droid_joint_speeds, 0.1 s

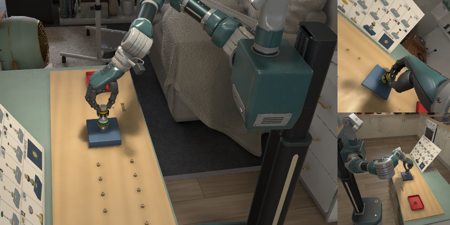R joints 119 42 -114 121 -111 62 -104, 510 -54 125, 0 0 -100, 98 19 0, 18, tips 15 32 123, 24 64 125, 6 65 125, -10 40 60, -21 40 54. Torso joints 635. Base. Camera 504 1054 894, -14 -80 -58, -99 13 7

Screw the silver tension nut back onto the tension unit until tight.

[-0.04, -0.71, 0.08, -0.31, 0.35, 1.31, 1.98, 0.97, 0.002, 0.010, -0.008, 0.000, 0.000, 0.000, 0.000, 0.000, 0.000, 0.000, 0.000, 0.000, -0.004, 0.011, -0.013, 0.000, 0.000, 0.000, 0.00]
